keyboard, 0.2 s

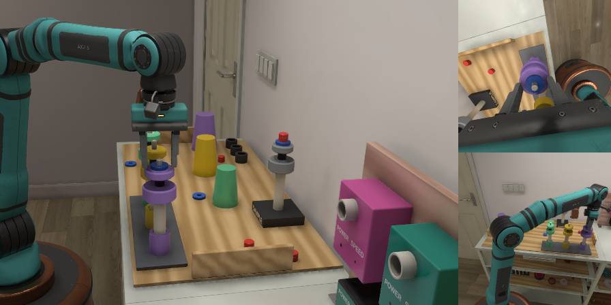R -132 382 1013, 0 100 0, -98 0 -20, 50. Base. Camera 1436, 1 33 94, 100 -4 0

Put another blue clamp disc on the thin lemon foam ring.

> a1 r12 w1
